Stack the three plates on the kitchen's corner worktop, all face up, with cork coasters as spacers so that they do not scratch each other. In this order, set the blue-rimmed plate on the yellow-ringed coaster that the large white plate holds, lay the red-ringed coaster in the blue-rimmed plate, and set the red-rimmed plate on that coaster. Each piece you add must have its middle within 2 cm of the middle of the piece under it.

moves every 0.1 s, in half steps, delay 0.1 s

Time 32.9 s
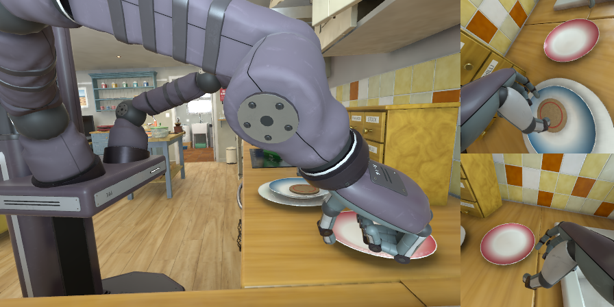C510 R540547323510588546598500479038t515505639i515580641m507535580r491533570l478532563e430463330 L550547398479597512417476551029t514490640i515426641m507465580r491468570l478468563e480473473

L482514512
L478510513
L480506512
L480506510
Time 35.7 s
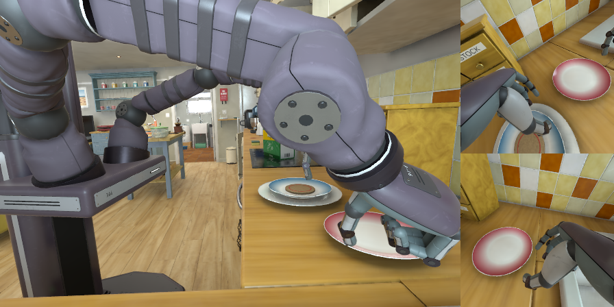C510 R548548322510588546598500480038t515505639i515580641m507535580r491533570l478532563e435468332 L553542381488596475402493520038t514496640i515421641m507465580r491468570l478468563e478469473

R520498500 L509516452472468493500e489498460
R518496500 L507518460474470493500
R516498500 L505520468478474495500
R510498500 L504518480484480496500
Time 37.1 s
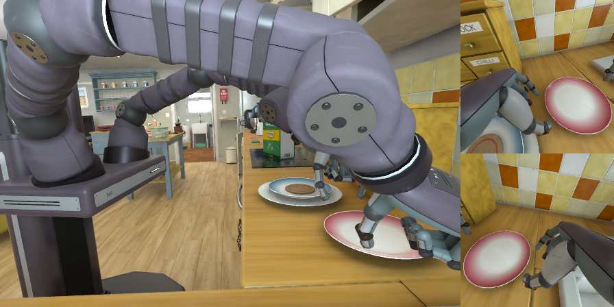C510 R553549321510588546598500480038t515505639i515580641m507535580r491533570l478532563e440473334 L556549369502589454400500494038t514496640i515421641m507465580r491468570l478468563e475469462

R502538514 L502540486
R502534518 L500534484
R503522524 L500520482
R503512526 L500514480500500500500
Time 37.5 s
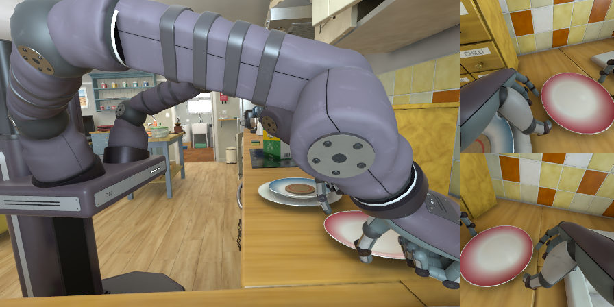C510 R553556323509588546598500480038t515505639i515580641m507535580r491533570l478532563e442477334 L557556367503588453400500494038t514496640i515421641m507465580r491468570l478468563e476474459

R503504526 L501504478
R503500524 L500502480
R502492516 L500492488
R500482514i501500500 L496482492i501500500
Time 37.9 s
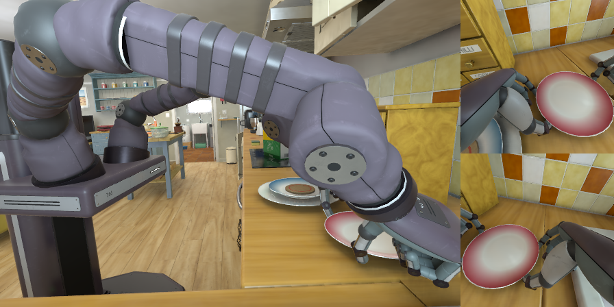C510 R554557326509588546598500480038t515505639i514579641m507535580r491533570l478532563e442476334 L557558363503588453400500494038t515496640i514421641m507465580r491468570l478468563e476478456

R500464512 L496462494t501499500
R500446512i502498500 L494444494i502501500
R500434512 L494432494i503502500
R498432512i503497500 L494430494t501497500i502504500
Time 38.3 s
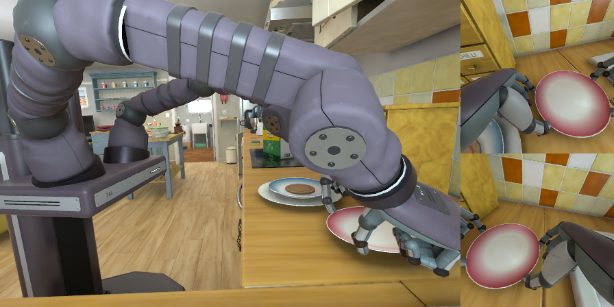C510 R554553327510588546598500479039t515505639i513581641m507535580r491533570l478532563e442473335 L558553363503588453400500493039t514496640i513419641m507465580r491468570l478468563e475476457

R498444510t500503500i502496499r500500499 L494442494t501493499i502508499m500500497r500499498l500500498
R498460512t500507500i502492499m500500497r500500497l500500497 L494458494t501488499i502513498m500500496r500500496l500500497
R500478512t500510500i502489499m500500496r500500496 L494476494t501488499i502513498m500500496r500500496
Rm500500496r500500496l500500497 L494488496t502490500m500500496r500500496l500499497
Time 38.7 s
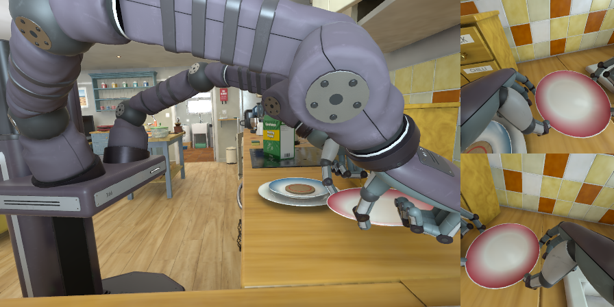C510 R554544327510589545598500479036t515507639i514579640m507535579r491533569l478532562e440468336 L557544363503588453400500493035t514493639i514422640m507465577r491467568l478468561e475472458

Rt501504500i502494500m500500496r500501496l500501497 Lt501497500i501504500m500500496r500499496l500499497
Rt500499500i501499500m500500496r500501496l500501497 Lt501501501i501500501m500500496l500499497
Rt500497500i501500500m500500496l500501497 L494494494t501503500i501499501m500500496r500499497l500499497
R498496514t500495500i501502500m500501497r500501498l500501498 Lt502500500i501501501m500499498r500499499
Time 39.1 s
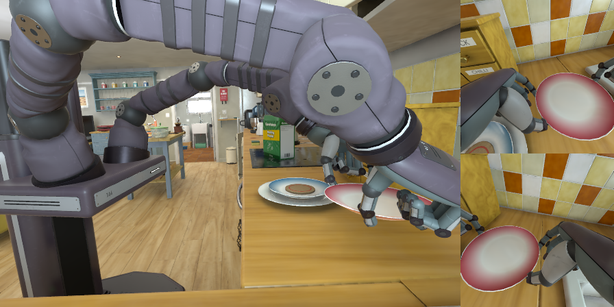C510 R554543326510589546598500479028t515512640i514574640m507535574r491533564l478533558e440468336 L557543363503588453400500493028t513488639i514426640m507465572r491467563l478467557e475472458

R498496520m500501500r500500501l500501500 L490494502500500500500m500499501r500500501l500500501
R499494528500492500500t501496500i502501501m500500502r500500502l500500502 L484494510500496500500m500500503r500500503
R497494548500486500500t500496500i502502501m500500508r500499507l500499506 L477492531500492500500t501500500m500500504r500501504l500501503e484454508
R496492564500480500500t500497500r500499506 L467492547498486500500t501501500i502501500m500500504l500501503
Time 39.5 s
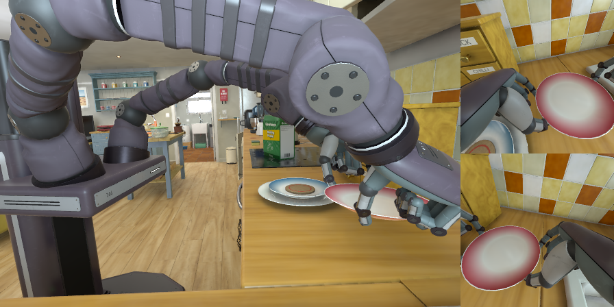C510 R554543328509588546598500480035t515507640i513578640m507536572r491534564l478533557e440467337 L557543364504589454400500492029t514489639i514425640m507464572r491466563l478467557e474470459

R494494588502474500500t500498500i503500501m500500506r500499505l500499504 L458492571498480500500m500500503r500501503
R493492604502468498500 L448492585498474500500m500500503l500500502
R491494618502464500500i504498500 L444492597500470500500r500500502
R491494624500462500500i504496500 L442492599500468500500i501501500l500500501
